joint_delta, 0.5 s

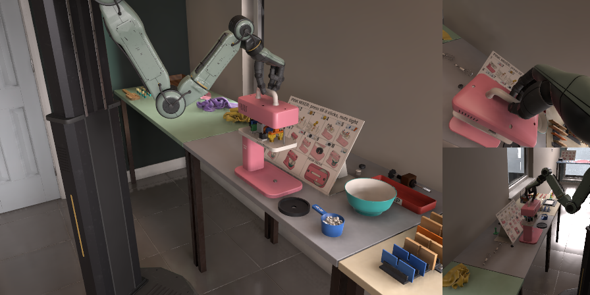R joints -39 17 122 13 -103 -13, 441 375 1174, 0 1 -100, 51 86 1, 13, tips 20 38 149, 31 70 150, 8 71 150, -14 52 67. Torso joints 833. Base. Camera 1038 -949 1549, -48 79 -39, 86 51 -3

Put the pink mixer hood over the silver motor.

R500488493499519496487t502516496i499491497m500495497r500500500 B500500500
